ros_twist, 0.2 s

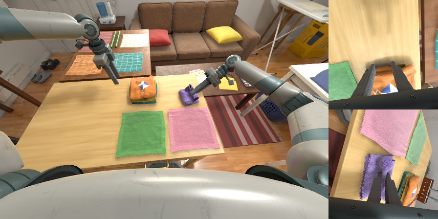R 587 -183 807, -24 72 -65, -21 62 76, 9. L 616 276 898, 1 -7 -100, 100 7 0, 44. Base. Head 0 57. Camera 125 0 1340, 54 0 -84, 0 -100 0

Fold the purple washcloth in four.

right_twist: {linear: {x: 0.008, y: -0.011, z: -0.024}, angular: {x: 0.31, y: 0.11, z: 0.05}}
right_gripper: {position: 0.006}
left_twist: {linear: {x: 0.000, y: 0.000, z: 0.000}, angular: {x: 0.00, y: 0.00, z: 0.00}}
left_gripper: {position: 0.044}
cmd_vel: {linear: {x: 0.000, y: 0.000}, angular: {z: 0.00}}
head: {pan: 0.00, tilt: 0.00}
